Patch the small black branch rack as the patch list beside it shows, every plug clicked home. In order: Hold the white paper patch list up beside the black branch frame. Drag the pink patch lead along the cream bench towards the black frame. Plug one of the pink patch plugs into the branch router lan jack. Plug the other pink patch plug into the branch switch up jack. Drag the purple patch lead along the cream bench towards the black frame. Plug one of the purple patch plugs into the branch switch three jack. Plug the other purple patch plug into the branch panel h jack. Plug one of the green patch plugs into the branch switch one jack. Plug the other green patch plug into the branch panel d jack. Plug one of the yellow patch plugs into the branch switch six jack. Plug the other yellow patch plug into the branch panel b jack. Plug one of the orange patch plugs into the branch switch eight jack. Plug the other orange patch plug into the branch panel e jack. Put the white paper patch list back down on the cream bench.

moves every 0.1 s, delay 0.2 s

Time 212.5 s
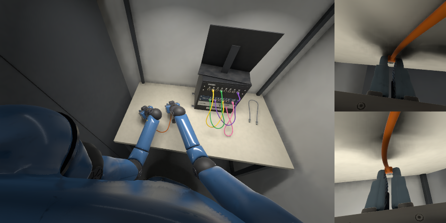C555 R508677397476561575405500469011e545639276 L455682386445563555429500429011e462653278

hold
R501493500 L500496500
R502486500 L502489499499501499500
R508478498500502500500 L509480499499502500500
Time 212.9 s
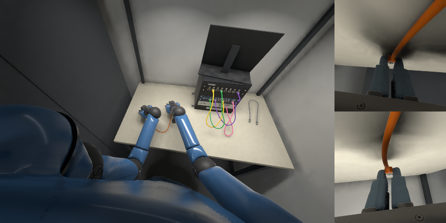C555 R508676396476561575405500469011e545639276 L455682385446565554429501429011e462652278

R516472496500503500500 L519474497500504500500
R526469493501505500500 L532472495501508500500
R534469490501506500500 L542475494500511501500
R537468489501507500500 L546477494500512501500
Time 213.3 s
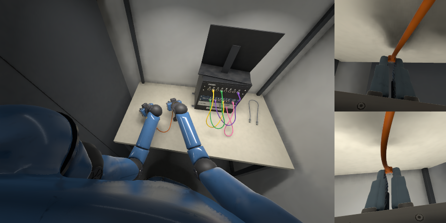C555 R515664395479561577404500474011e548641273 L463671384451565558424501435011e464652278

R539467490501507500500 L547477495501513500500
R539467490500507500500 L547477495501514500500
R538467489500507499500 L547477494500514500500
R539467488501507499500 L547477493500514500500
